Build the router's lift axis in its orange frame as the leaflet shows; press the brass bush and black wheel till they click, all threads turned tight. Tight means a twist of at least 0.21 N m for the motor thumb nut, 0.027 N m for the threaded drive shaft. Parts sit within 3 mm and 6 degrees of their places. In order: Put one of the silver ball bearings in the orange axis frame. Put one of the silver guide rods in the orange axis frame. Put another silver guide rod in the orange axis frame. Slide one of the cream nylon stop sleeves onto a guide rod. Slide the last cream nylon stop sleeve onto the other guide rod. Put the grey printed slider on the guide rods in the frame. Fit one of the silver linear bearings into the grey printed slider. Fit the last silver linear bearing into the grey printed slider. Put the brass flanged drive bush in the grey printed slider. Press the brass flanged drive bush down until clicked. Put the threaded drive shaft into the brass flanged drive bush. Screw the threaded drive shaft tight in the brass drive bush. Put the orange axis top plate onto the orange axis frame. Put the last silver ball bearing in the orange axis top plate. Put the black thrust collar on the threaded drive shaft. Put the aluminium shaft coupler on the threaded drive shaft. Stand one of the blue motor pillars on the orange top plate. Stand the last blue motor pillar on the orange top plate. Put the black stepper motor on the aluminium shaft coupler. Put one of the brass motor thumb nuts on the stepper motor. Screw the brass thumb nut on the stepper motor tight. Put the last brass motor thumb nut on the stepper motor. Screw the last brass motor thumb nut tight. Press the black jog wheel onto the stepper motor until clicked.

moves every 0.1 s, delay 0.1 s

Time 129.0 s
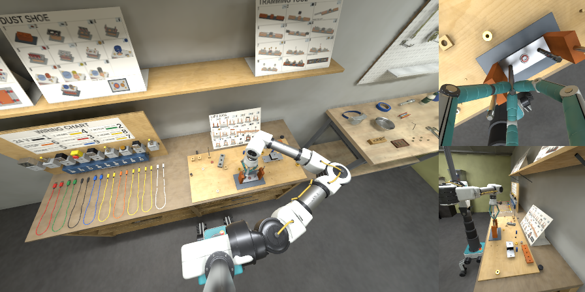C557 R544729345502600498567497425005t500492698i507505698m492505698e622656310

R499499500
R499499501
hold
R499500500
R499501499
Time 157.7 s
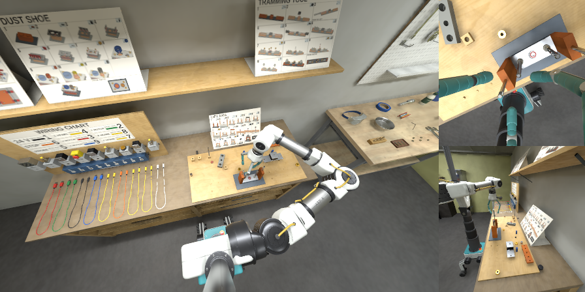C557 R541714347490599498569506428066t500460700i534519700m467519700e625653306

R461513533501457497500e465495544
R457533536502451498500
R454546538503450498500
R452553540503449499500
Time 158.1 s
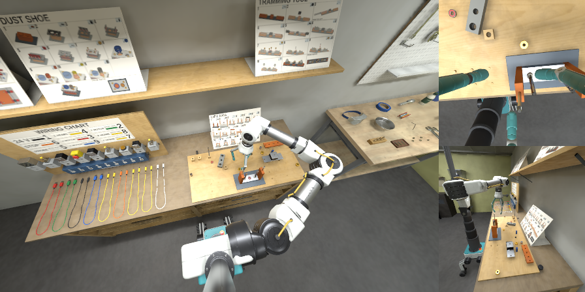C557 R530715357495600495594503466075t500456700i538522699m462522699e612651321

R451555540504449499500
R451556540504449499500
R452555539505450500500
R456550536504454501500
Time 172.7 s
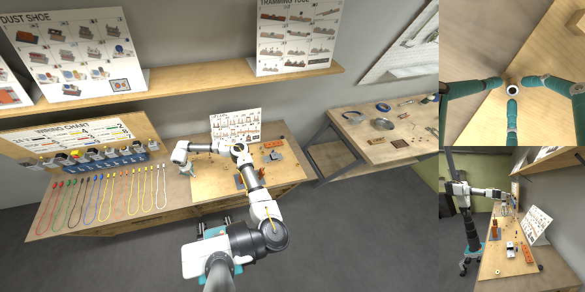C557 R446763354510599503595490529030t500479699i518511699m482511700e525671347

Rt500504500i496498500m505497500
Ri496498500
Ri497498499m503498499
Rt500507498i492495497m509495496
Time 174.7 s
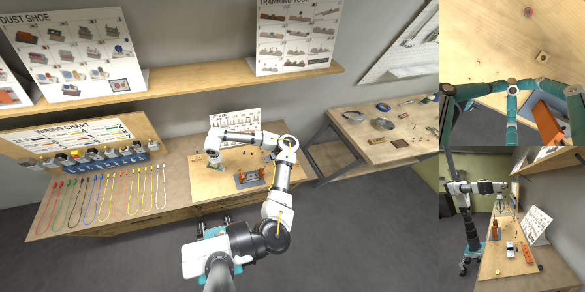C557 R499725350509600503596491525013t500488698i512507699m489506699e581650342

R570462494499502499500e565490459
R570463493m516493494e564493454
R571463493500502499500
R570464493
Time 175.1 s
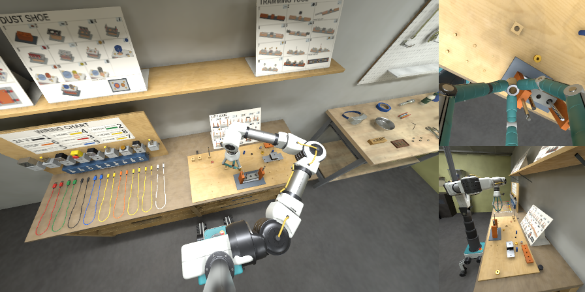C557 R523713349509600503597490523013t500488698i512507699m489506699e602646330

R570464494500502499500
R570472493
R569486493499502499500
R560506494
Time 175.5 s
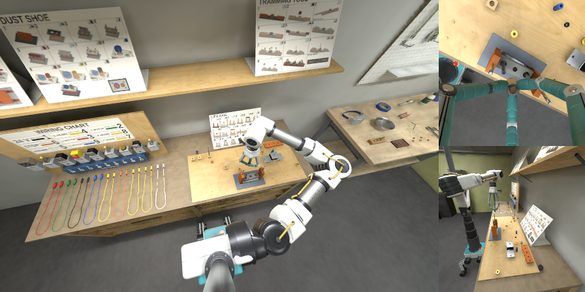C557 R546702348509600503597490522013t500488698i512507699m489506699e620647312

R545527495
R528542497
R514549498
R505545498
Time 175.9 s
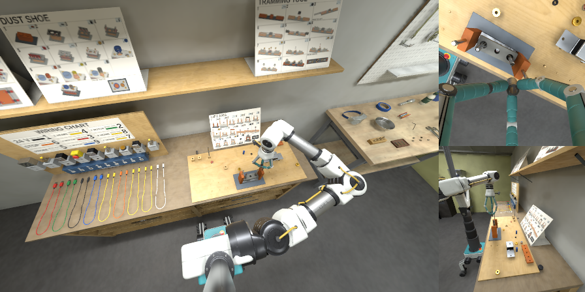C557 R563708347510600502597490520013t500488698i512507699m489506699e629652298

R501535498
R499522498
hold
R499503499
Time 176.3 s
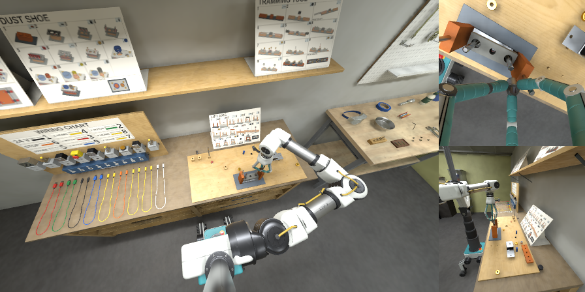C557 R565722346510599501597490521013t500488698i512507699m489506699e630655296

Rm516494494
hold
hold
R496500503502500500500
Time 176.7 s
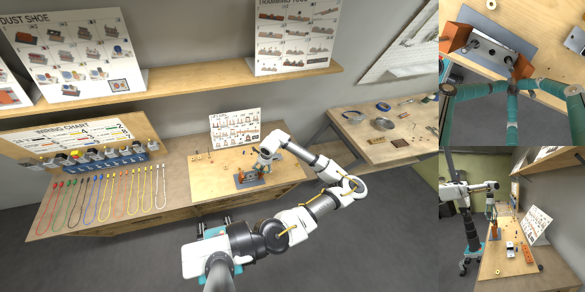C557 R565723346510599502597490521013t500488698i512507699m490507699e630655295

R493502507
R492502508502500499500
R493502507502500499500
R495503503
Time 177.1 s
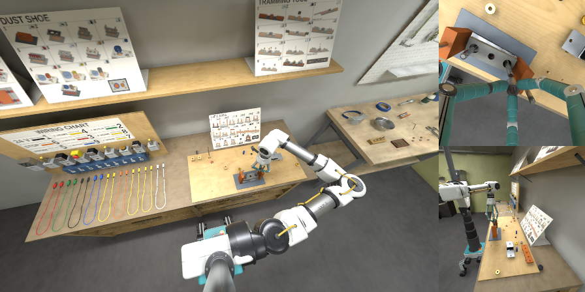C557 R564724349510599503597489520013t500488698i512507699m490507699e629655297

R497505500501500500500
R499506499
R499507499
hold
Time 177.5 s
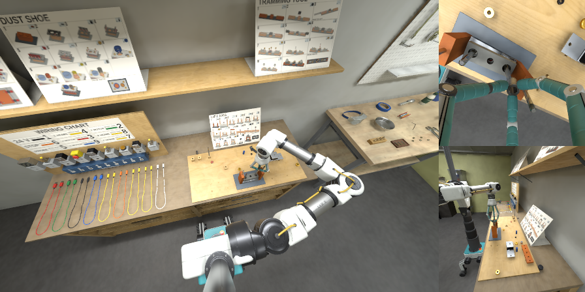C557 R563725350511599504597488520013t500488698i512507699m490507699e629656298

hold
hold
Rt500509497i483491493m515492494
hold
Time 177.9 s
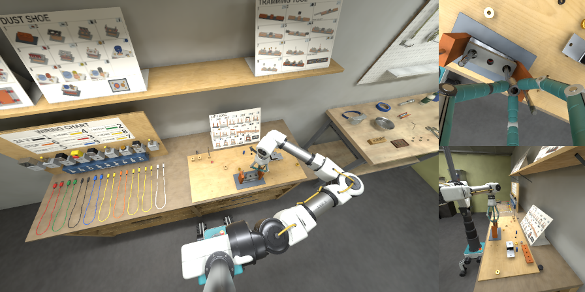C557 R563726350511599505597488520013t500489697i513508699m490508699e629656299

hold
R499501499
R499499500
R498499500
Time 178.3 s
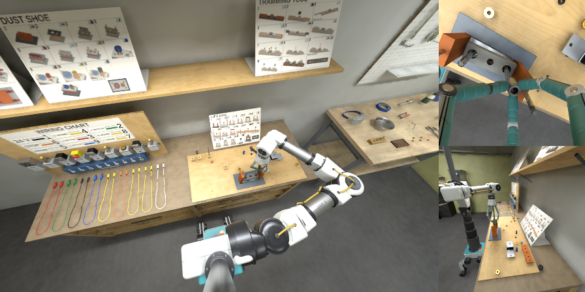C557 R563726350511599504597489520013t500490697i512509699m490508699e629656299

R498500499t500508498i482490492
R498500497
R499500496
R500500496
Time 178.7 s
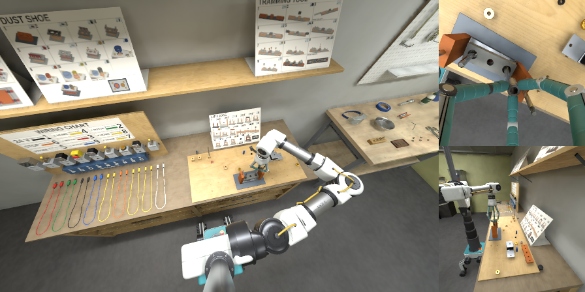C557 R563726350511599504597489520013t500489698i512508699m490507699e629656299

R501500497
R501500499
R501500500
Rm516494494
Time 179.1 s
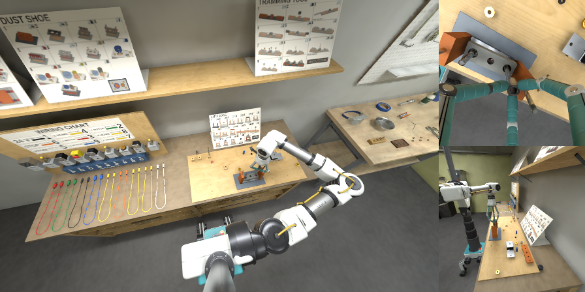C557 R563726350511599504597489520013t500489698i512508698m490507699e629656298

R500500501
R498500500
hold
R497500499
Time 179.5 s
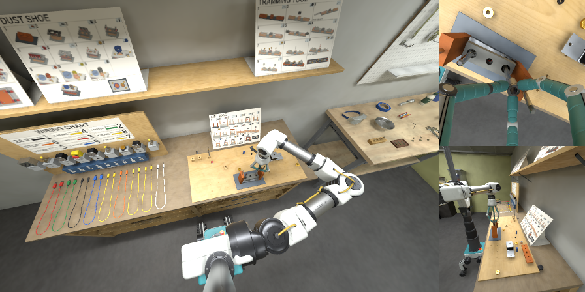C557 R563726350511599504597489520013t500489698i512508698m490507699e629656298

R497500498
R498500497
hold
R500500497
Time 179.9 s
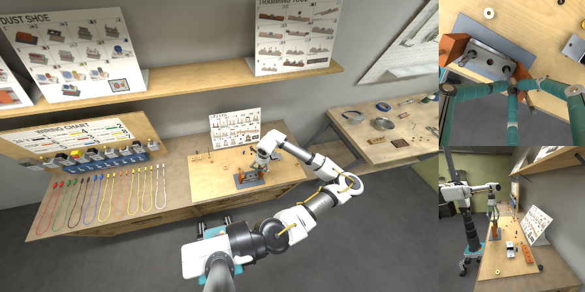C557 R563726350511599504597488520013t500489698i512508698m490507699e629656299

hold
R501500498
R501500499
R500500500
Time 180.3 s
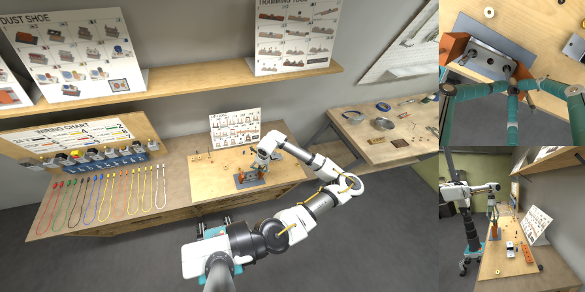C557 R563726350511599504597488520013t500489698i512508698m490507699e629656298

hold
R498500500
hold
R498501499
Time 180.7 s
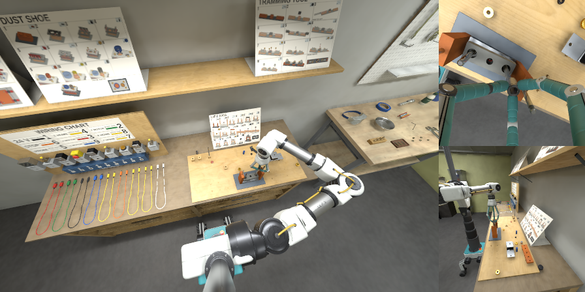C557 R563726350511599504597489520013t500489698i512508698m490507699e629656298

R499503498
hold
hold
hold
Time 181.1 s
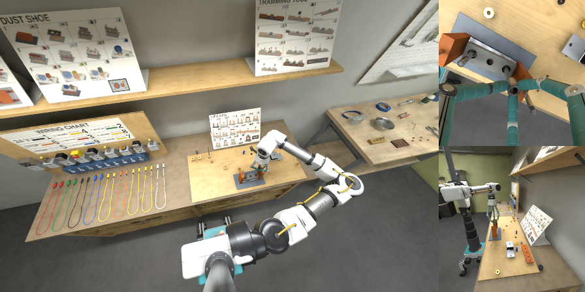C557 R563726350511599504597489520013t500489698i512508698m490507699e629656299

R499496499
R499492498
R501489495
R503489492
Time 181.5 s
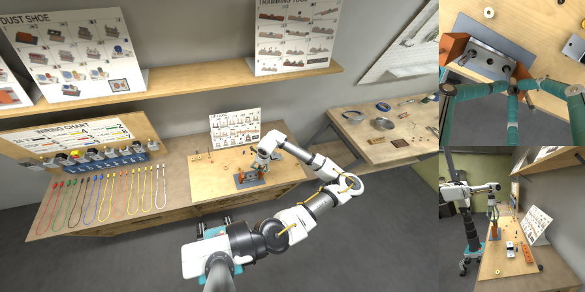C557 R563726350511599504597489520013t500488698i512508698m490507699e629656298

R505491489
R505495489
hold
hold
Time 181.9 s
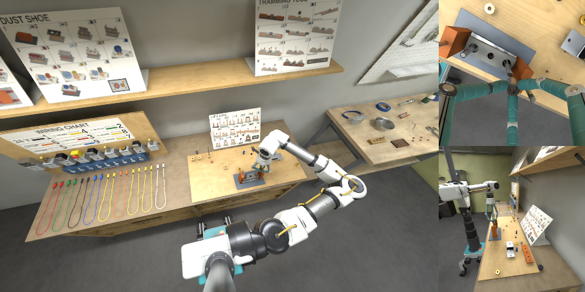C557 R565723347511599504597489520013t500488698i512508698m490507699e630656296

hold
hold
R496500502500500501500
R493502506
R492502507500500502500
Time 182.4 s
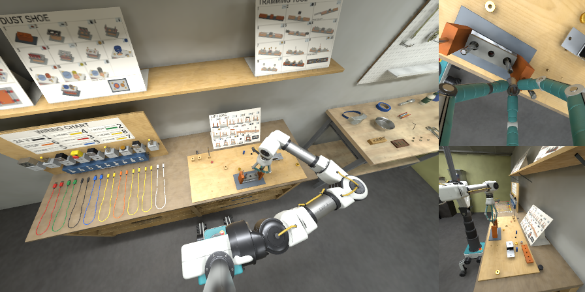C557 R565723347511599504597489520013t500488698i512508698m490507699e631656295

R493502506
R496502502
R498504500
R499506499
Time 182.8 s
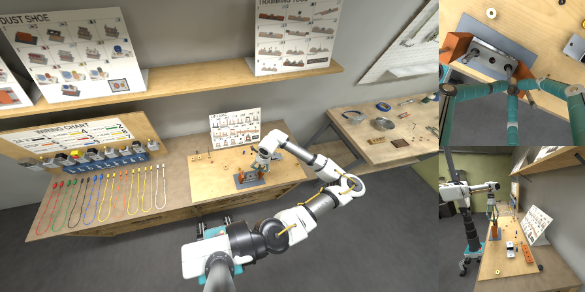C557 R563724349509600504597490520013t500488698i512508698m490507699e630656297

R499507499t501509497i481490492m515494495
R499505499
hold
hold
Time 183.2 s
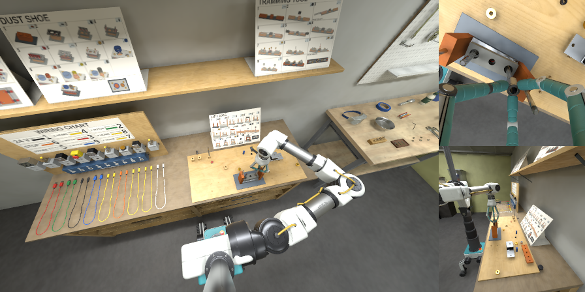C557 R562727349509600504597491520013t500488698i512508698m490507699e630656297

hold
R499509498
R499520498
R500533498
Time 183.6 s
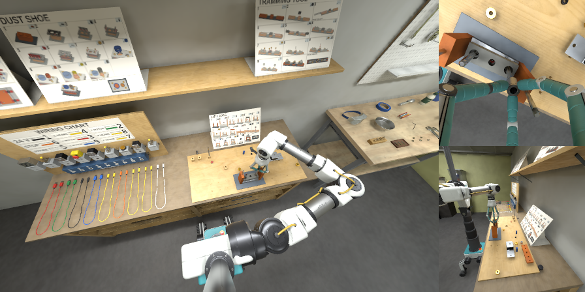C557 R563729349509600504597491520013t500488698i512508698m490507699e630657297

R500539499e502503498
R500538498e501502499
R499533498
R499526498
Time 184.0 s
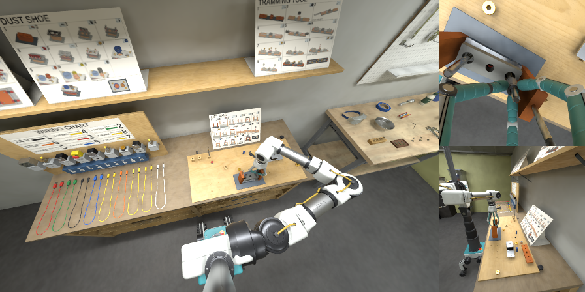C557 R563741349509600504597490520013t500488698i512508698m490507699e629658297

R499520498
R499515498
R499512498
R499507499
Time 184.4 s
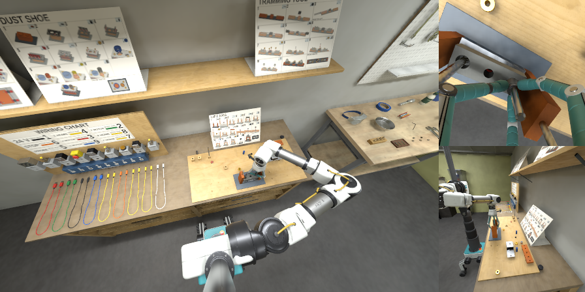C557 R563748349509600504597490520013t500488698i512508698m490507699e629659298

R499503499
hold
hold
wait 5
Rt501507498i484492494m513495496
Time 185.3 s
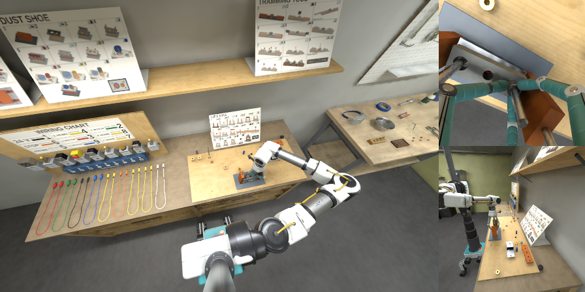C557 R563750349509600504597491520013t500488698i512508698m490507699e629659298

Rt500503499i493496498m505498498
Rt500499500i501500500m499500500
Rt500499500m499501500
Rt500498500i501501500m499501500
Rt500498500i501501500m499501500
